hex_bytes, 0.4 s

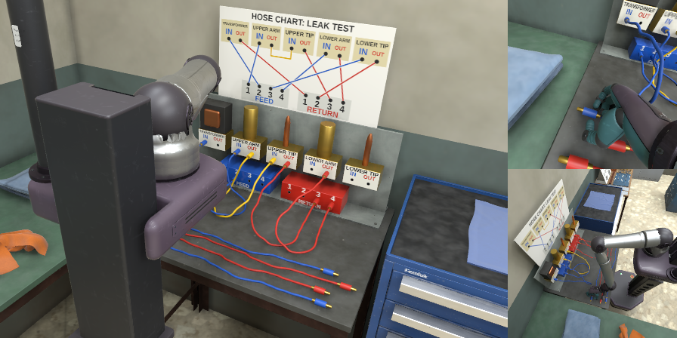R -314 804 1188, -38 90 23, 51 0 86, 15, tips 18 26 106, 17 68 108, 7 44 74, -10 40 66, -22 39 59. Base. Camera 802, 2 47 88, 100 -5 0

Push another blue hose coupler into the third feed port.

800800800800800800EB08048437FC8077C0800800800800800800800800800800800800800
